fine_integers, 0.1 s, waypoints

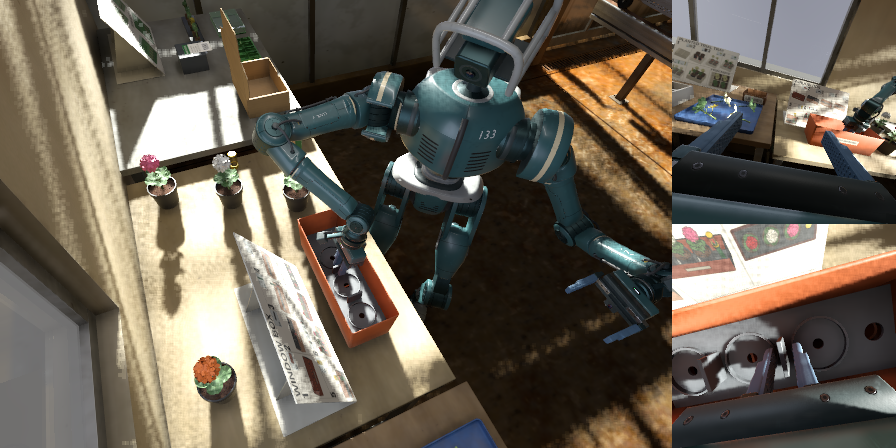R 381 -208 65, 15 -16 -98, -75 -67 0, 24. L 426 367 277, 64 -76 -7, -77 -64 2, 110. Base. Camera 949 -80 1045, -58 -15 -80, -32 95 5
38070,-20784,6525,27723,-12429,3114,2437,42578,36721,27749,17723,-8009,16335,11000,0,0,0

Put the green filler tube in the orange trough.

37816,-20493,8328,27733,-12451,3141,2437,42580,36724,27761,17725,-8013,16337,11000,68,-6,5
